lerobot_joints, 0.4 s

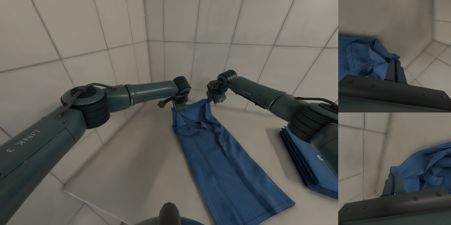R joints 85 27 -82 53 -111 59 102, 732 -235 945, 57 4 -82, -78 -28 -56, 4. L joints 92 -3 -99 54 -114 69 -10, 658 -34 939, 56 4 -83, 79 27 55, 3. Torso joints 357. Base. Head 0 36. Camera 117 0 1301, 81 0 -59, 0 -100 0
{"right_j1.pos": 84.8, "right_j2.pos": 27.3, "right_j3.pos": -82.1, "right_j4.pos": 53.1, "right_j5.pos": -111.0, "right_j6.pos": 59.4, "right_j7.pos": 102.3, "right_grip.pos": 4, "left_j1.pos": 92.2, "left_j2.pos": -3.0, "left_j3.pos": -99.0, "left_j4.pos": 53.7, "left_j5.pos": -114.3, "left_j6.pos": 68.9, "left_j7.pos": -9.7, "left_grip.pos": 3, "t1.pos": 357.3, "forward.pos": 0.0, "left.pos": 0.0, "turn_left.pos": 0.0, "pan.pos": 0.1, "tilt.pos": 36.0}

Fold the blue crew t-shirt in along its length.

{"right_j1.pos": 80.0, "right_j2.pos": 22.0, "right_j3.pos": -81.7, "right_j4.pos": 44.6, "right_j5.pos": -112.6, "right_j6.pos": 49.2, "right_j7.pos": 99.8, "right_grip.pos": 4, "left_j1.pos": 87.8, "left_j2.pos": -3.6, "left_j3.pos": -103.2, "left_j4.pos": 50.2, "left_j5.pos": -120.3, "left_j6.pos": 63.0, "left_j7.pos": -6.8, "left_grip.pos": 4, "t1.pos": 357.4, "forward.pos": -0.1, "left.pos": 0.0, "turn_left.pos": 0.0, "pan.pos": 0.2, "tilt.pos": 36.1}
